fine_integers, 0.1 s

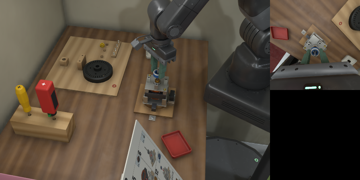R 313 212 947, 0 0 -100, 94 -33 0, 31. Camera -86 896 1633, 42 -58 -70, -81 -59 1
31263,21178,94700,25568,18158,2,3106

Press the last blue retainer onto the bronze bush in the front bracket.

31259,21236,92935,25620,18197,69,2213
